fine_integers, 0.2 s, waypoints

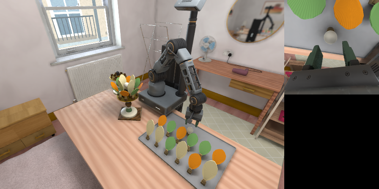R 171 399 922, 0 -2 -100, 40 -92 2, 51. Base. Camera 859 657 1573, -58 -61 -54, -72 70 -1
17104,39948,92186,30613,6318,16,5113,0,0,0

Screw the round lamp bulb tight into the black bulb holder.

17104,39948,91586,30670,6304,29,5113,-6,0,-6
